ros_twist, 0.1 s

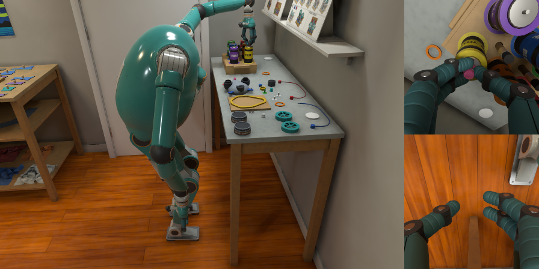R 41 -310 313, -1 -1 -100, -1 100 -1, 30, tips 0 -24 145, 12 23 147, -12 23 147. L 473 486 999, 3 -3 -100, -61 79 -4, 1, tips 0 10 144, 12 -6 146, -12 -10 146. Base. Camera 140 -1322 1435, 1 86 -51, 100 -4 -4

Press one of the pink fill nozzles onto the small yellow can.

right_twist: {linear: {x: 0.000, y: 0.000, z: 0.000}, angular: {x: 0.00, y: 0.00, z: 0.00}}
right_gripper: {position: 0.029}
right_thumb: {thumb_x: 0.000, thumb_y: 0.000, thumb_z: 0.000}
right_index: {index_x: 0.000, index_y: 0.000, index_z: 0.000}
right_middle: {middle_x: 0.000, middle_y: 0.000, middle_z: 0.000}
left_twist: {linear: {x: -0.002, y: 0.000, z: 0.022}, angular: {x: 0.00, y: 0.00, z: 0.00}}
left_gripper: {position: 0.000}
left_thumb: {thumb_x: 0.000, thumb_y: 0.000, thumb_z: 0.000}
left_index: {index_x: 0.000, index_y: 0.000, index_z: 0.000}
left_middle: {middle_x: 0.000, middle_y: 0.000, middle_z: 0.000}
cmd_vel: {linear: {x: 0.000, y: 0.000}, angular: {z: 0.00}}
